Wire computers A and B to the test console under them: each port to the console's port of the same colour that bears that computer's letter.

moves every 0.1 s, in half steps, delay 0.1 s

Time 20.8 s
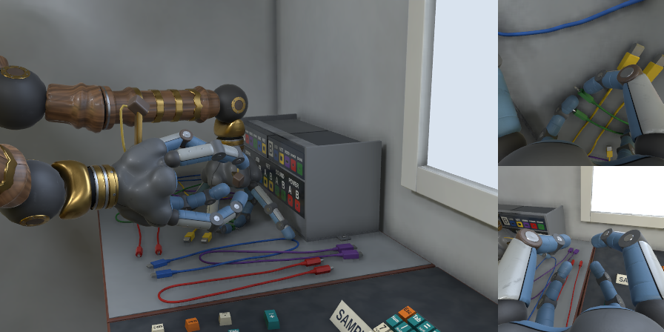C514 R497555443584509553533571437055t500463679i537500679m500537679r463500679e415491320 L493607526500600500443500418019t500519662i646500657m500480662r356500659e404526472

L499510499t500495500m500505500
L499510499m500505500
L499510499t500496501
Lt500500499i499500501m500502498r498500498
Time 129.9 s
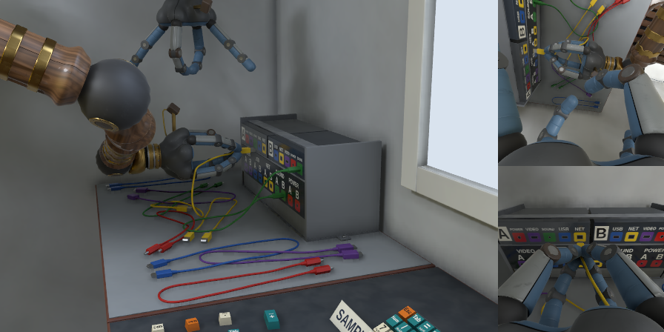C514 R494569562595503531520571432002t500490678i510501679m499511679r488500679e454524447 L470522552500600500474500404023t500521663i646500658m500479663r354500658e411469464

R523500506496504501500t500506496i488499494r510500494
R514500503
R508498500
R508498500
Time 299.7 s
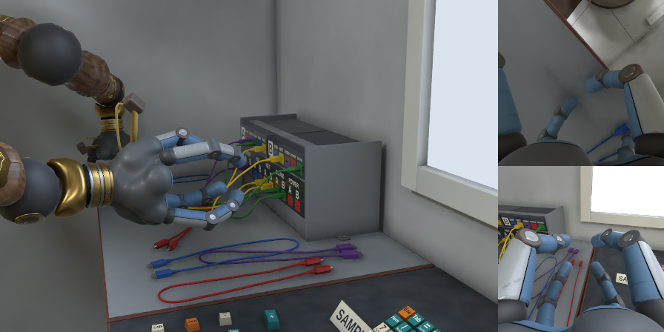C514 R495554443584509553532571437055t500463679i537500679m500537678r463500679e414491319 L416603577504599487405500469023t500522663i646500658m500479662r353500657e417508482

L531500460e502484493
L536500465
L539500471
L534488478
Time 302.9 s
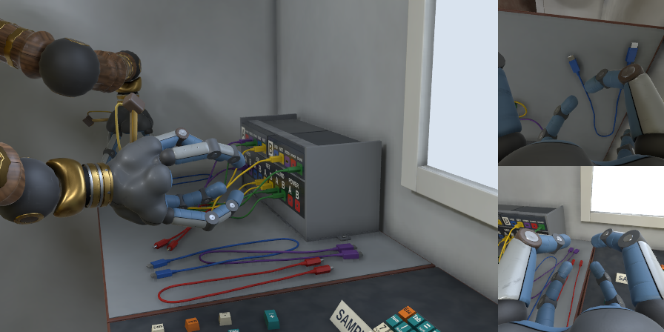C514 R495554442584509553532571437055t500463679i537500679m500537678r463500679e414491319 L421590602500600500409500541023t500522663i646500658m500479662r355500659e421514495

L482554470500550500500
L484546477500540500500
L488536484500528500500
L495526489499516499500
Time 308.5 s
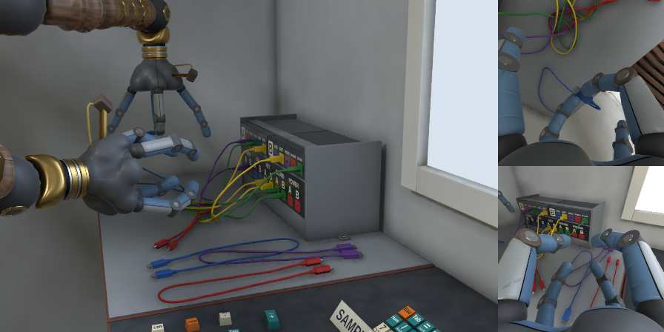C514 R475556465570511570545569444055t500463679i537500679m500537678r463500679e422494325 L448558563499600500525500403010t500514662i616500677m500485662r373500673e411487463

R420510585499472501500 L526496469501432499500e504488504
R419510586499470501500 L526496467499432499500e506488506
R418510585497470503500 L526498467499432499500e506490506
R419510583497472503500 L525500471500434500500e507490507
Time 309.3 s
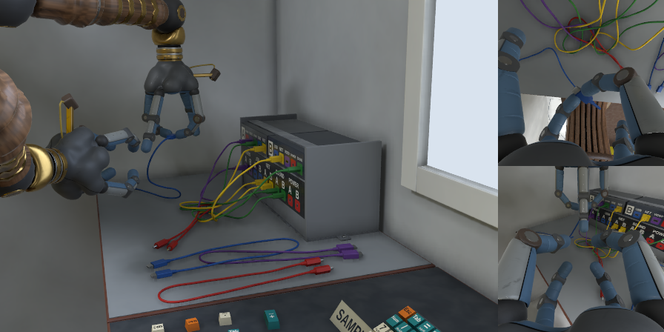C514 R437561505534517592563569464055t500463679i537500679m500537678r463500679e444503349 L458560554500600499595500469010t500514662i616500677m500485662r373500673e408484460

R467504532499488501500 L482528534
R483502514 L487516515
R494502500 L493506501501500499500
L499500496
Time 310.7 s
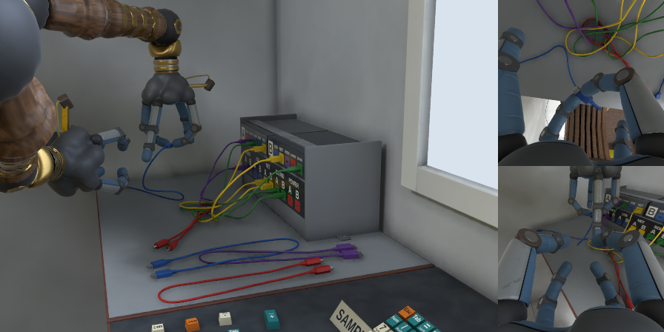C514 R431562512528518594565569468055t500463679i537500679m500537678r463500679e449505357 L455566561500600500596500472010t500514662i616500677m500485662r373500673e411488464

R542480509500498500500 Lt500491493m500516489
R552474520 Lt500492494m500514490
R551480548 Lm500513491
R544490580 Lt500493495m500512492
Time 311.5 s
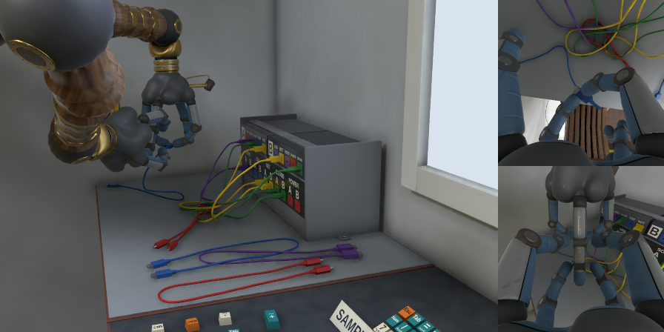C514 R449556538526518595565570469054t500463679i536500679m500537678r463500679e462498380 L456566561500600500596500472010t500515662i616500677m500485662r373500673e411488464

R509520536t500505500i494500500m500496500r505500500
R507530521t500505500i494500500m500496500r505500500
R505532517t500505500i494500500m500496500r505500500
R503528514t500505500i494500500m500496500r505500500
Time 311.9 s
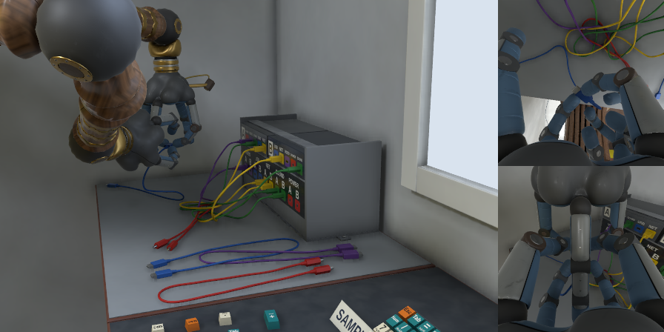C514 R452560549527518595565570469043t500470679i530500679m500532679r469500679e464503391 L455566561500600500596500472011t500515662i616500677m500485662r373500673e411488464

R501520510t500505500i494500499m500496500r505500500
R501512504t500505500i494500499m500496500r505500500
R503504500t500505500i494500500m500496500r505500500
R500500497t500505500m500496500r506500500 L499498496
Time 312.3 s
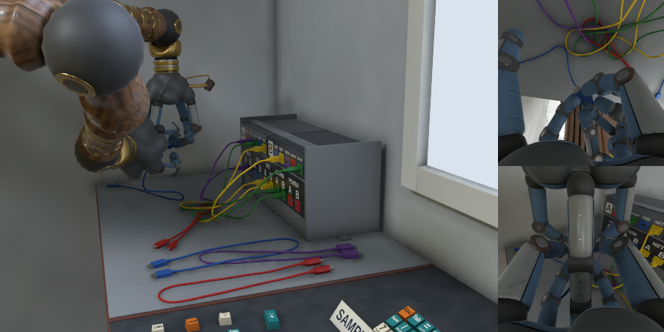C514 R453564553527518595565570469032t500477679i523500679m500528679r475500679e463506394 L455566561500600500596500473011t500515662i616500677m500485662r373500673e411488464

R500498497t500505500i495500500m500495500r506500500 L500496497
R499498499t500505500i494500500m500495500r506500500
R499498499t500505500i494500500m500495500r506500500 L499498499
R500498500t500505500i494500500m500495500r506500500
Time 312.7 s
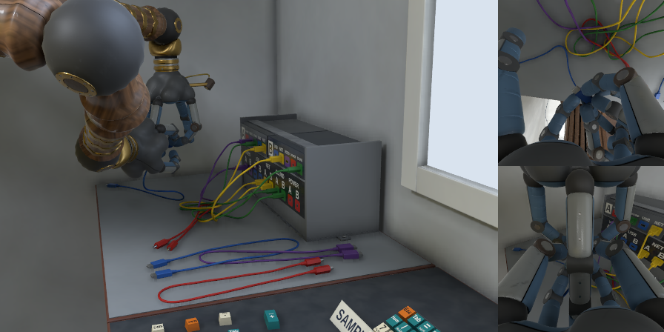C514 R453564553527518595565570469020t500483679i517500679m500523679r482500679e464506395 L456565561500600500596500472011t500515662i616500677m500485662r373500673e411488464

R500498500t500505500i493500499m500495500r506500499 L499498496
R501498501t500500499i499500499m500495500r502500499 L499498496t500496497m499507495r498500499
R500498503m500495500 L499498496t500498499m499503499r499500500
Rm500495500 L499498496t500501500m499500500
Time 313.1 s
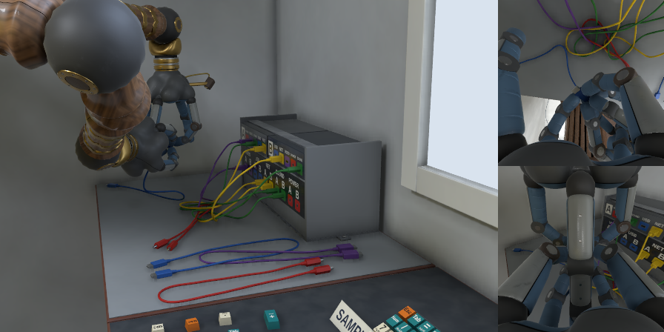C514 R453563553527518595565570469011t500487679i513500680m500517679r485501680e464505395 L456565561500600500596500473011t500515662i616500677m501485662r373500672e411488464

R501498501m500494500r502499499 L499498496m500499500
Rt500503499i494500497m500495497r507499497 L499498496t500502499m499498499
R499498499t500505498i491500496m500493495r510499495 L499498496t500502499m499498499
Rt500505498i491500496m500493495r510500495 L499496499t500505500i506500497m499495500r496500498
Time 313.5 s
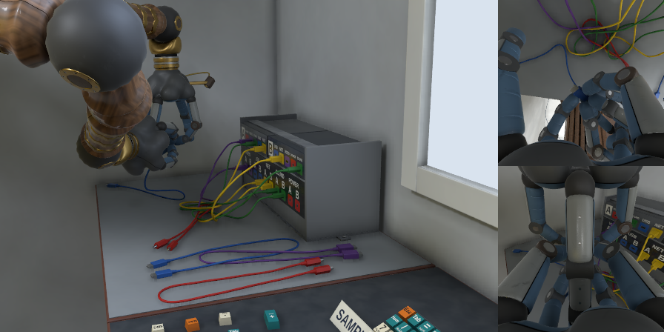C514 R454563554527518595565570469007t500486678i513500679m500513680r486500680e464505396 L456564561500600500596500472014t500517663i616500677m501483663r373500673e411488464

Rt500504498i492500496m500494496r509500495 L500486503i517500491m500496500r489500492
R500500497t500505498i491500495m500493496r510500495 L503476511i520500488r490500493
L505466517i519500487m500499500r489500492e527478537
L507454521i514500489r492500493e532470545
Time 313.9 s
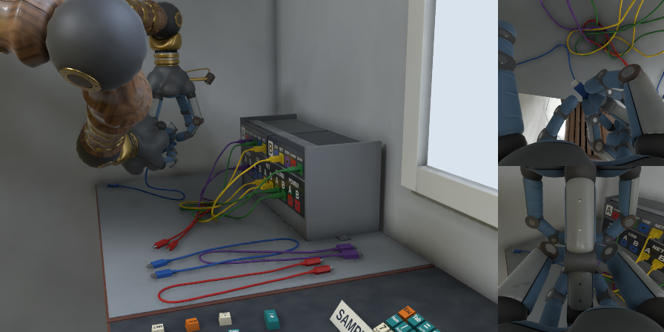C514 R454562554527518595565570469002t500489678i510500678m500511677r489500678e464505396 L456561563500600500596500472023t500521663i630500670m500479662r367500668e412486465

R499502496t500505497i490500495m500492496r510500494 L508440528i510500492r492500493e534466550
L506428533i506500495r493500494e536462555
L489416535r494500495e533454554
L472412535i502500499e527450549
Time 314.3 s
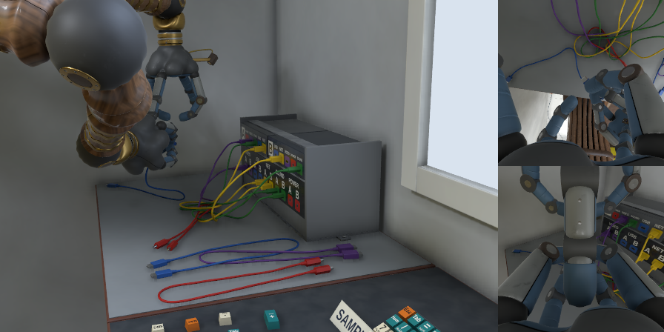C514 R454562554527518595565570469002t500489678i510500678m500511678r489500678e464505396 L458548569500600500596500472024t500522663i644500659m500478662r360500663e416479470

L460422530r497500497
L457440522
L466456513r498500498
L477472508
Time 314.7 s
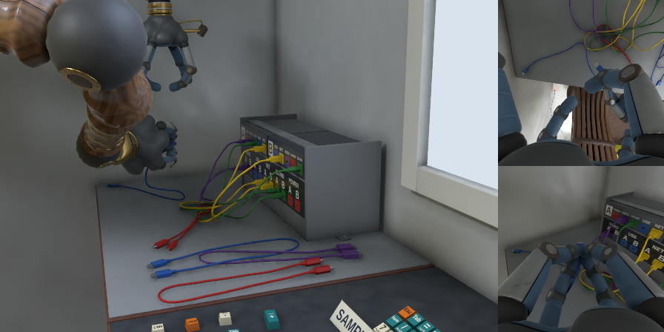C514 R454562554527518595565570469002t500489678i510500678m500510678r488500678e464505396 L450531576501600500596499472024t500522663i646500657m500478662r355500659e418469474

L489486503
L496496498
hold
hold
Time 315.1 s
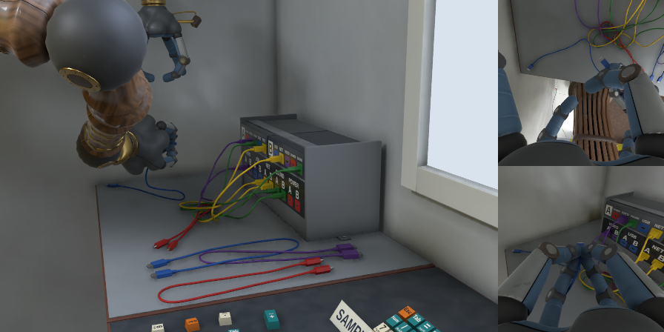C514 R454562554527518595565570469002t500489678i510500678m500510678r488500678e464505396 L447527578500600500596500472024t500522663i646500658m500478662r354500658e418468475

hold
hold
R497500497 L497500494
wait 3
R501506507503514497500 L510492490500502500500
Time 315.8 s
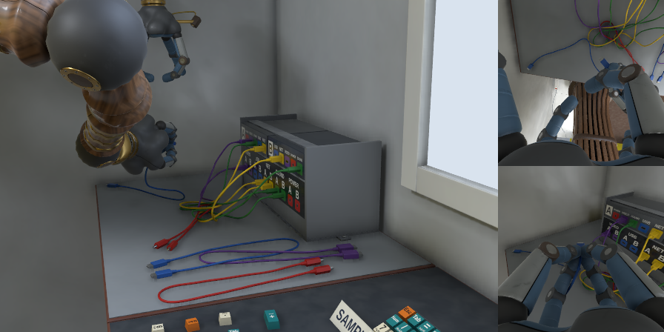C514 R453562554527518595565570469002t500489678i510500678m500510678r488500678e464505396 L447527577500600500596500472024t500522663i646500658m500478662r354500658e418468474

R502514517504530496500 L523484484500508500500
R502522528504546496500 L529488481500526500500e511484523
R505528537506558494500t500507496i487500492m500489493r514500492 L530498479500546500500e510488519
R503532541507566493500t500508495i486500491m500488492r515500491 L526508481500558500500e510492519
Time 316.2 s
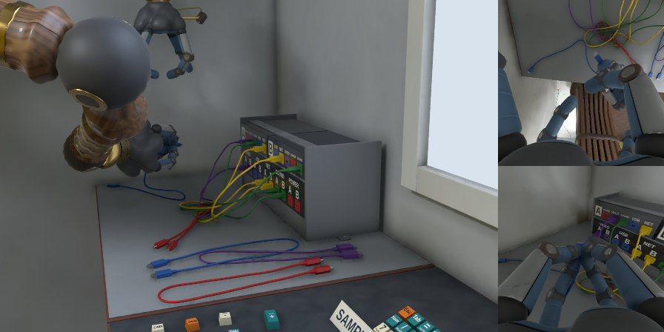C514 R455564558545515588559569458002t500489678i510500678m500510678r488500678e463513406 L451525575500600499593500464024t500522663i646500658m500478662r354500658e417466474

R505532543506568492500 L520516483500562500500e511496520
R508534540504564493500i486500492 L516516485500560500500e512500521
R512532538506560494500e401590651 L514516486501558499500e511502520
R525536537506552494500e397584624 L514518486501558499500e512502521
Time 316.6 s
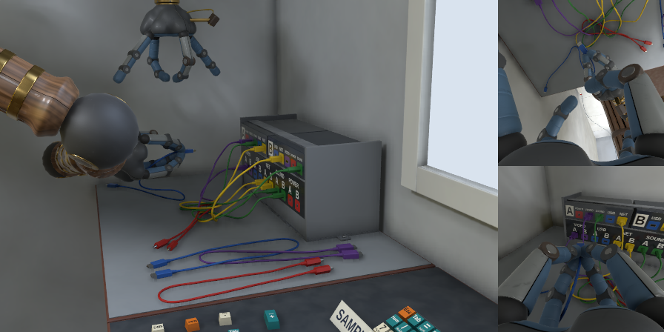C514 R458570566577509563541569440002t500489677i510500678m500510677r489500678e450538434 L456527572499600499572500430024t500522663i646500658m500478662r354500658e417465473

R546542534503538497500e414556601 L516518485500560500500e514502523
R563542528501524499500 L519518485500562500500e514502523
R573538524501510499500 L519520485500564500500e515506524
R570538521 L519520485500564500500e515506524
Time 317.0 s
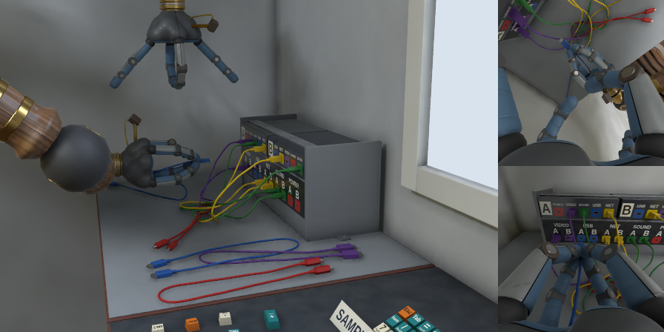C514 R469579574595505532520570431002t500489677i510500678m500510677r488500678e434549453 L460531570500600500528500404024t500522663i646500658m500478662r354500658e416466471

R563538517 L517520486499564499500e514500523
R548536512 L514516486499558499500e514500523
R537530509 L512514489501548499500e515506524
R524520505 L509510492501532499500e515504524
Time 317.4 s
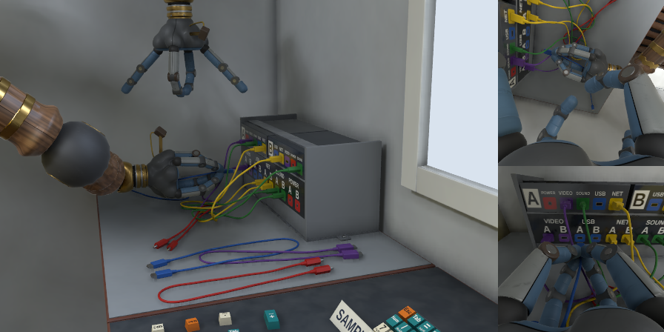C514 R482587578595504531519570431002t500489677i510500678m500510677r488500678e433549457 L464536567500600499480499402024t500522663i646500658m500478662r354500658e416467471

L503504494500514500500
R503502497t500506497i488500493m500490494r513500493
Rt500505498i490500495m500492496r511500495
hold
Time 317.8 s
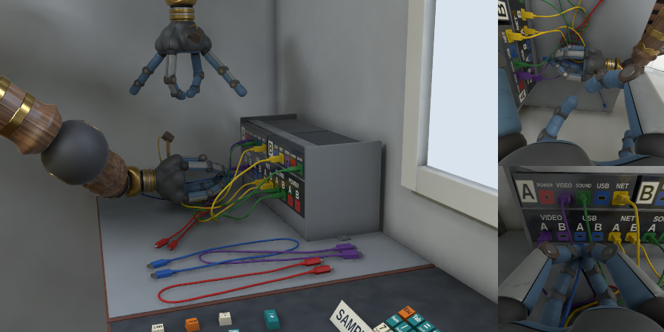C514 R486590580595505532520570431002t500489677i510500678m500510677r489500678e432548459 L465537567500600500465500406024t500522663i646500658m500478662r354500658e416467471

Rt500505497r511500494
R500500497t500506497
R513500502
R527500508501500501500
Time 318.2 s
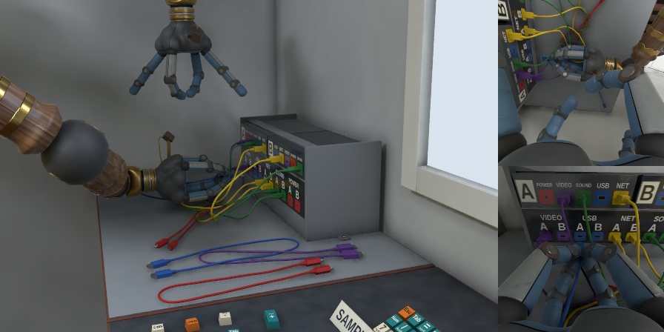C514 R486590580595505532519570431002t500489678i510500679m500511678r489500679e432548458 L465537567500600500466500406024t500522663i646500658m500478662r354500658e416467471

R531500509
R525500506
R517500503
R511500500
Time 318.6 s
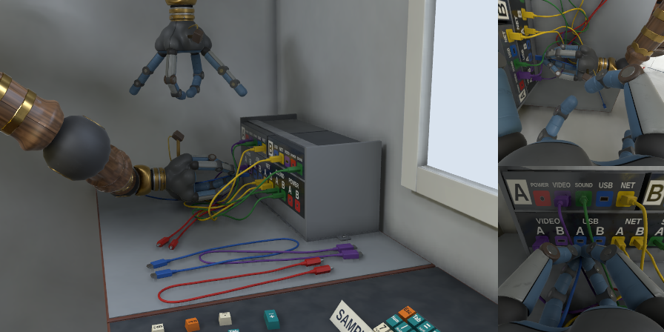C514 R492590582595505531519570431002t500489678i510500679m500511678r489500679e432546461 L465537567500600500466500406024t500522663i646500658m500478662r354500658e416467471

R508500500
R508500500
R510500502i488500493m500490494r512500493
R511500500t500507495i487500492m500489493r514500492
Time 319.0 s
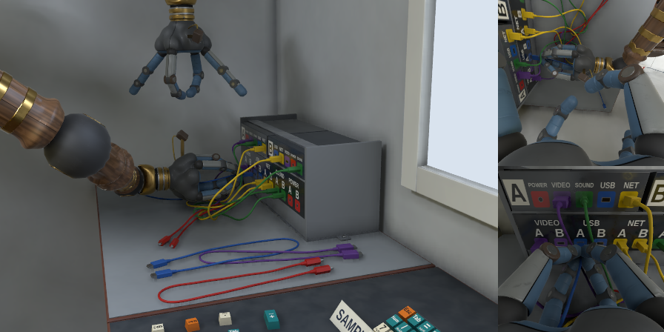C514 R494590583595505532519570432002t500489678i510500679m500511678r489500679e432546462 L465537567500600500466500406024t500522663i646500658m500478662r354500658e416467471

R511500497t500508495i486500491m500487492r515500491
Rt500509495i485500491r516500491
R510500499
hold
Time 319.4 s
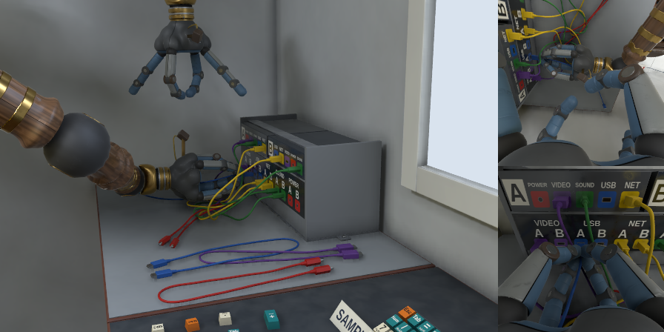C514 R494590583595505532519570432002t500489678i510500678m500511678r489500679e432546462 L465537567500600500466500406024t500522663i646500658m500478662r354500658e416467471

hold
R513500496513500505500t500511494i482500489m500484490r519500489
R516502496520500506500t500517489i473500482m500475483r527500481
R517502498504500502500t500518488i472500480m500474481r529500480
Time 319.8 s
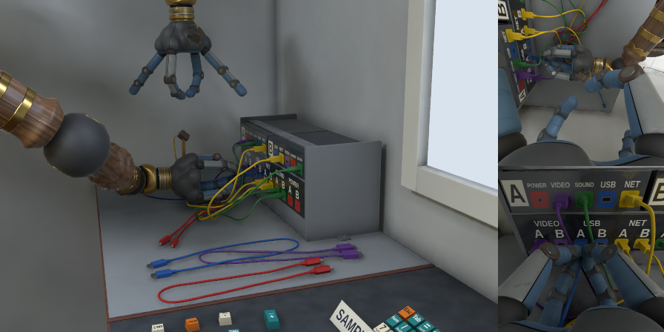C514 R495590583595506532518573434001t500490678i510500678m500511678r489500679e432546462 L465537567500600500466500406024t500522663i646500658m500478662r354500658e416467471

R517500498485500495500i471500480m500473481
R518500499475500491500
R518500499475500491500
R520500498493502498500
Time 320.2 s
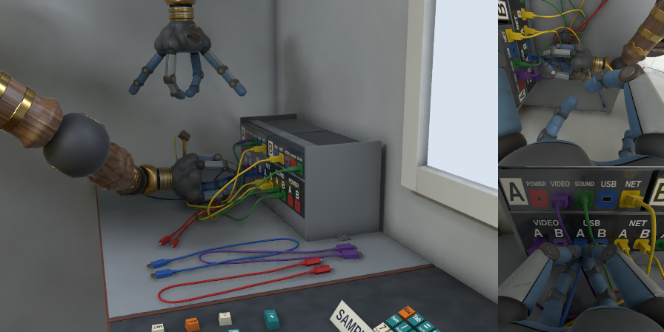C514 R495590583595506532520568430001t500490678i510500678m500511678r489500679e432546462 L465537567500600500466500406024t500522663i646500658m500478662r354500658e416467471

R521498499513502505500
R521498499515500505500
hold
hold
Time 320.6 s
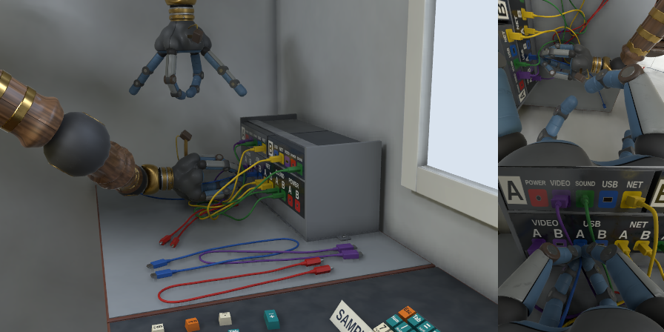C514 R496590583595506532519570431001t500490678i510500678m500511678r489501679e432546462 L465537567500600500466500406024t500522663i646500658m500478662r354500658e416467471

R520500498
R524498499
R528498501
R532498502
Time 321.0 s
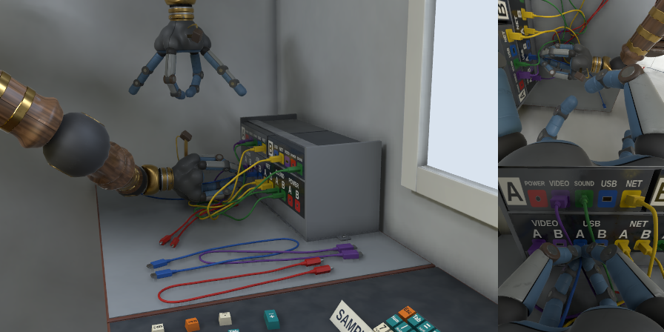C514 R496590583595506532519570432001t500490677i510500678m500511678r489501679e432546462 L465537566500600500466500406024t500522663i646500658m500478662r354500658e416467471

R534498501
hold
hold
R526498498
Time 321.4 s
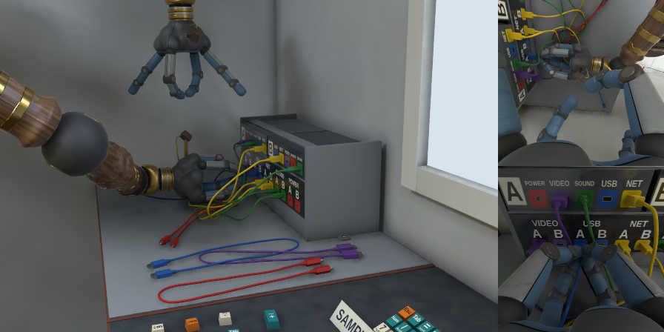C514 R496590583595506532519570432001t500490677i510500678m500511678r489501679e432546463 L465537566500600500466500406024t500522663i646500658m500478662r354500658e416467471

R517498495
R509498492
R502498490t500517489i472500481m500474482
R500498492t500510492i481500486m500482487r520499486
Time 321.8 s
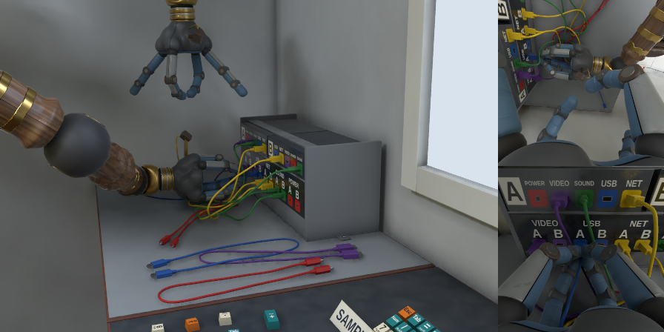C514 R496590583595506532519570432001t500490678i510500678m500510678r489501679e432546462 L466537567500600500466500406024t500522663i646500658m500478662r354500658e416467471

R500498492t500498498i499500495m500499496r503500495
R499498493t500489501i511500500m500511501r490500500
R496498493t500488503i514500502m500513503r489500501
Rt500488503i514500504m500513504r488501502
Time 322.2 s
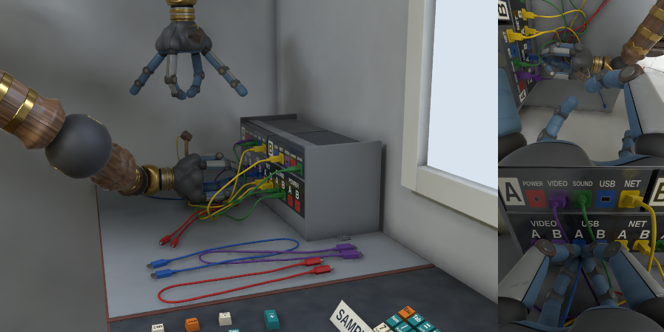C514 R496590582595506532519571432011t500484677i514500676m500515676r485499677e433546461 L466537567500600500466500406024t500522663i646500658m500478662r354500658e416467471

R494500494t500492502m500505501r490502502
R483502491t500494501i504500501r492502502
R468500487r494503502
R452496482t500501499i498500499m500498499r499502500
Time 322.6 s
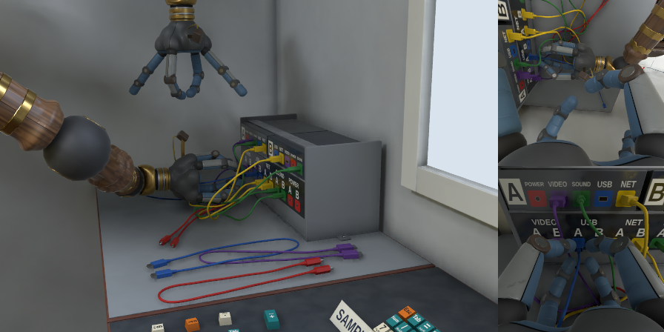C514 R493590581595506532519571432029t500474679i524500679m500522679r475499679e433547460 L465537567500600500466500406024t500522663i646500658m500478662r354500658e416467471

R440486477t500511495i486500493m500488494r513500494 L497502497t500497500m500502500
R427470473t500518491i476500487m500478488r524499487 L487506504500504500500t500499499m500501499
R419456467t500500501i502500501m500503502r500499501e501502499 L476514515500508500500t500497498i497500502m500505497r504500504
R420448452t500497502i503500502m500503502r498500502 L460524530501512499500t500500501i500501500m499500500r500500499
